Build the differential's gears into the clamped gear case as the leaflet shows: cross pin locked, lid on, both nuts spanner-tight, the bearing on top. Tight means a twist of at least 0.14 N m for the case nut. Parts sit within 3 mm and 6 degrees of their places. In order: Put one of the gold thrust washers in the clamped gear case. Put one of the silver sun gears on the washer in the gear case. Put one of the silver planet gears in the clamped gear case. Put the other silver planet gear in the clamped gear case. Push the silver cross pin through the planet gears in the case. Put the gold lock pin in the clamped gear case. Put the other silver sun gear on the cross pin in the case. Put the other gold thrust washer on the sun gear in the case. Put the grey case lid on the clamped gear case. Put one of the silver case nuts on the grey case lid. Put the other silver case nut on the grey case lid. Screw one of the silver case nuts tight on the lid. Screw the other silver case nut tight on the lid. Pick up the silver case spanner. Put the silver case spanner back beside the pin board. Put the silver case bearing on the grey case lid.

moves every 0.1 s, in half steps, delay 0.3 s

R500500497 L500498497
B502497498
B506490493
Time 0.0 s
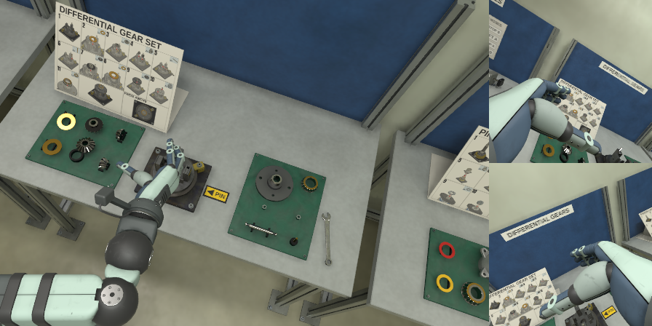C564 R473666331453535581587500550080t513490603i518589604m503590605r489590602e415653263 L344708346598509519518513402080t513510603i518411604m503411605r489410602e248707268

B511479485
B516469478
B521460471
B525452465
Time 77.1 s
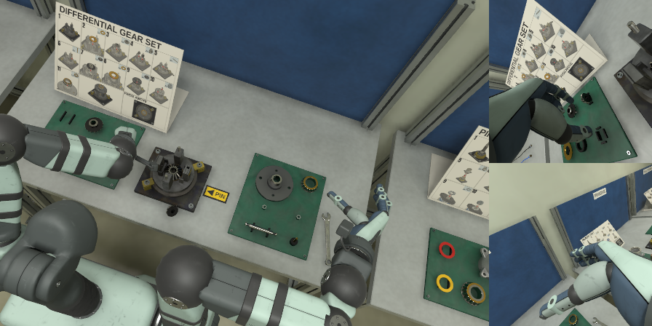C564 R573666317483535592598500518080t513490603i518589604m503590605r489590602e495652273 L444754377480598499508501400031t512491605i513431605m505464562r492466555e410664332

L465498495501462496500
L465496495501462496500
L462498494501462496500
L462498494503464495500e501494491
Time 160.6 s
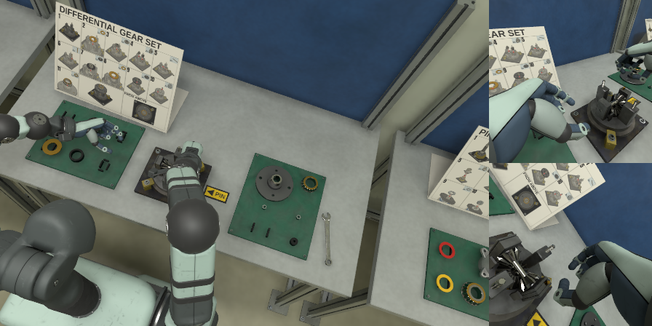C564 R490756373502600509513491599009t514524591i514555592m506536562r492534555e497660295 L439750380566566465453500412022t512485604i513437605m505463562r492466556e338709333

Rt500499501i500501502
Rt500494507i500508509m499501510
Rt500482513i500521513m498512529
Rt500474513i503529510m499531540
Rt501473506i505522504m500549532
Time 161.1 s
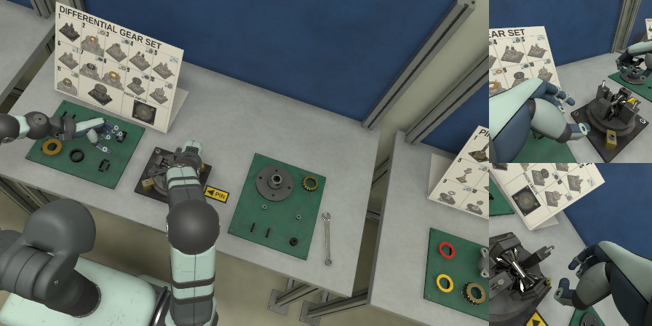C564 R490756373502600509513491599011t514523593i514557595m506536564r492534555e497660295 L439750380566566465453500412022t512485604i513437605m505463562r492466556e338709333

Rt498481500m501539515
Ri503505499m501524502
Rm501511499
hold
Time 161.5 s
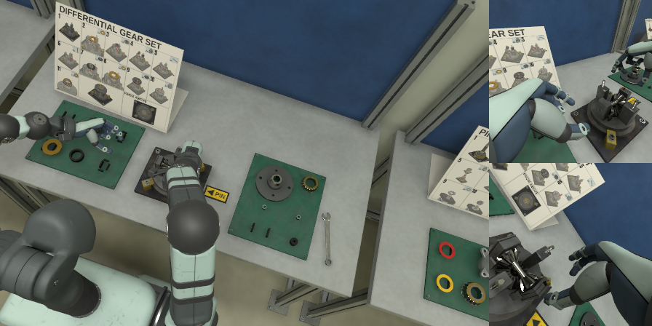C564 R490756373502600509513491599076t515493604i518586605m504579606r492534555e497660295 L439750380566566465453500412022t512485604i513437605m505463562r492466556e338709333

R509498497500496500500t500504501i501494501m500495500 L496502506500496500500
R527496498500488500500t500507501i500490501m500489500 L484506520501488502500
R546494498498480501500t500510501i500488500m500488500 L470514535500480506500
R563492498497472499500t500511500i500490500m500489500 L460520551501470508500
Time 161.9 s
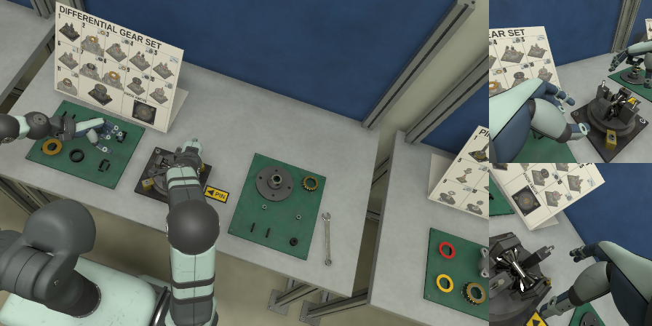C564 R491756373502600509511491599080t513490603i520587605m505588605r492534555e498660295 L438751380566566466454500411022t512485604i513437605m505463562r492466556e338710333

R573492499497464499500t500511500i500491500m500495500 L452524560501464510500
R578492499497462499500t500505500i500495500m500495500 L448524566503464509500
R580492499497462499500t500505500i500496500m500496500 L446524566503464509500
R578494499497462499500t500505500i500499500m500498500 L447526564501462510500
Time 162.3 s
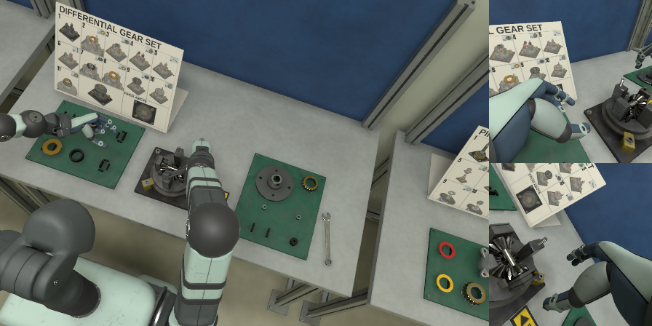C564 R500755373501600508495492600060t513501604i520575605m505575605r492534555e513661293 L431754390568569477469499405022t513485604i513437605m505463562r492466556e337711332

R576498500497462499500t500515499i500495500m500494499r500500498 L449526563501462510500
R576504500497462499500t500502500i500499500m500499500r499500500 L450526565501462510500
R578506499497462499500r500500501 L454536559501466510500
R577508498498464501500i500502500r500500501 L463554548503472508500
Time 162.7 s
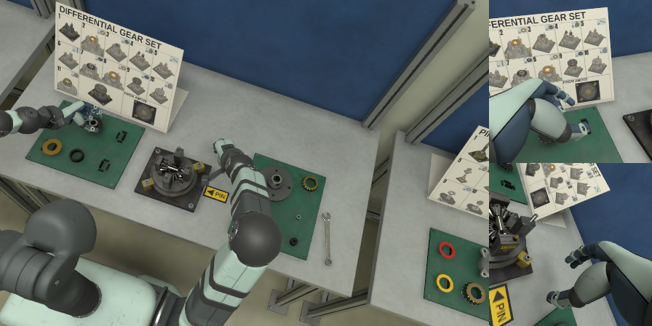C564 R517754374500600507468494594049t513508604i520570605m505571605r492534555e529666291 L420760405567574496496498400022t513485604i513437605m505463562r492466556e337711333

R577508498498464501500 L475566532502482506500
R576506500497462499500 L487564513
R576506500497462499500 L496544501
R575508498497462499500 L499520496500498500500
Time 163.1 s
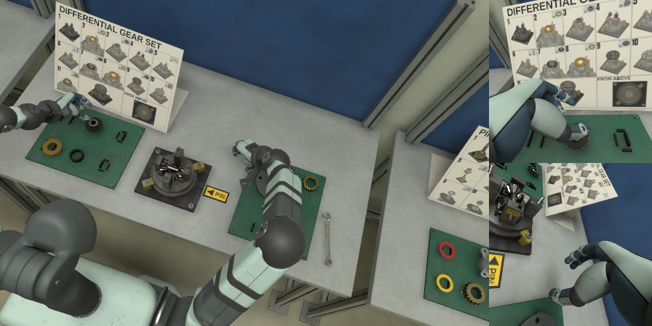C564 R535755374499600504440496580047t513510604i520569605m505570605r492534556e540674293 L410772418561578512520499402022t513485604i513437605m505463562r492466556e341711338

R573516499497464499500
R571532498497466499500
R560546497497472499500
R541550497499480498500
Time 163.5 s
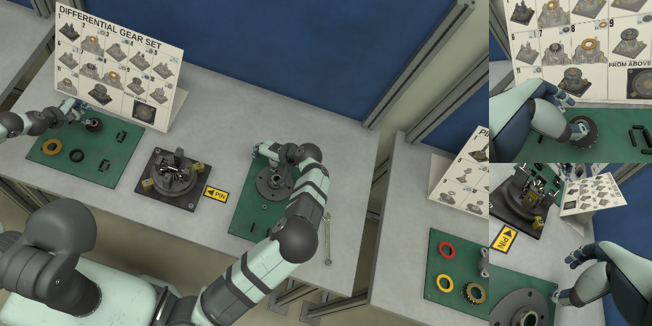C564 R549757375499600502422498563047t513509604i520570605m505570605r492534555e549688298 L409778418561578513521499402022t513485604i513437605m505463562r492466556e342712339

R522536497500488500500
R508516497
hold
hold
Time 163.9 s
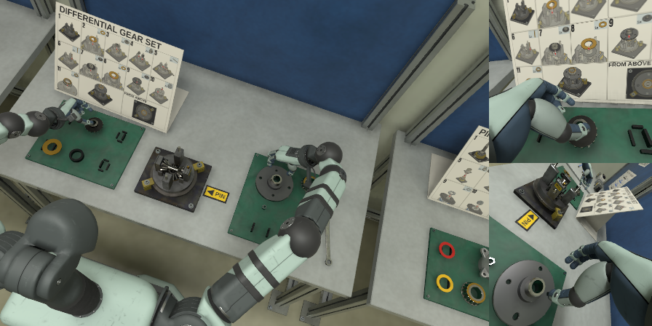C564 R561766375499600501412499547047t513509604i520570605m505570605r492534555e554704303 L410778418561578513521500402022t513485604i513437605m505463562r492466556e342712339

hold
hold
hold
R495498497
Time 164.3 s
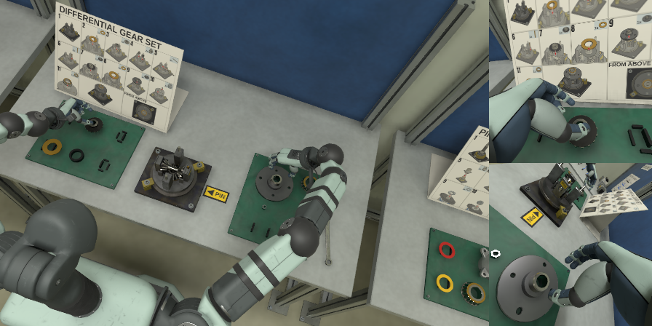C564 R561767375499600501411499546047t513509604i520570605m505570605r492534555e554705303 L410778418561578513521500402022t513485604i513437605m505463562r492466556e342712339

hold
hold
hold
L501516496
L502532493e506518511
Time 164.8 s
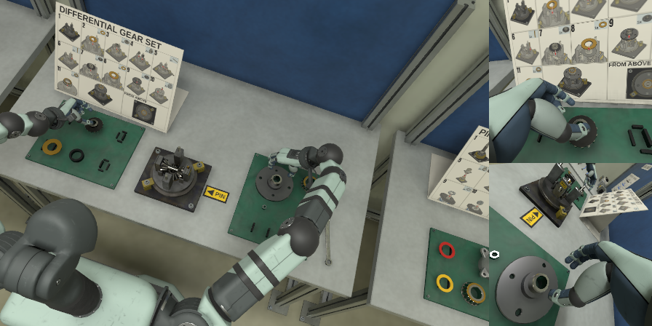C564 R561767375499600501411499546047t513509604i520570605m505570605r492534555e554704303 L410778418561578513521500402022t513485604i513437605m505463562r492466556e342712339

L500534494e506518511
L499528496
L499524498502500499500
L501522497
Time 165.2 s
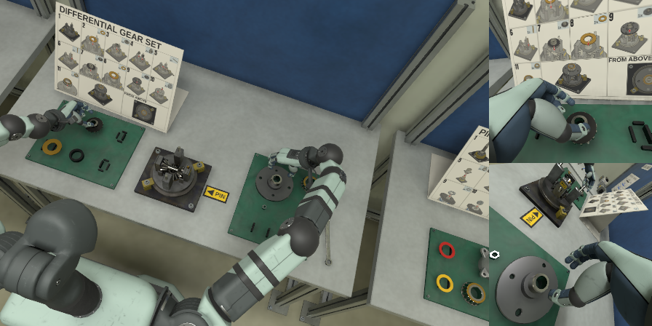C564 R561767375499600501411499546047t513509604i520570605m505570605r492534555e554704303 L410782418561579512521499402022t513485604i513437605m505463562r492466556e342715340

L501514497
L499504498
hold
hold
